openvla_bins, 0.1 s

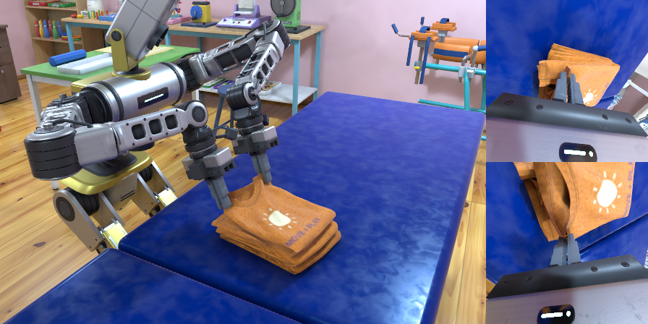R -44 92 1000, 34 91 23, 74 -10 -66, 5. L 55 39 1108, 28 95 16, 74 -11 -66, 4. Base. Camera 615, -1 -90 -43

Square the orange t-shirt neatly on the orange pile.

128 129 129 129 127 129 12 128 129 129 129 127 129 12 128 128 128
